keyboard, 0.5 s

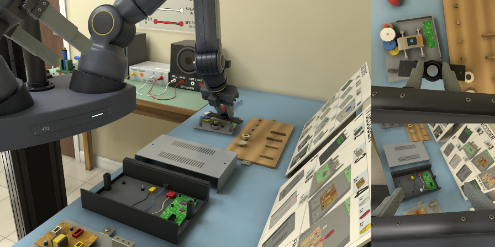R -180 91 490, 66 67 35, 67 -30 -68, 110. L 150 374 1015, 32 84 43, 81 -1 -59, 32. Base. Camera 454, 2 38 92, 100 -4 0

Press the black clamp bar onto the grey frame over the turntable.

L> a21 f3 w22 q13 x32
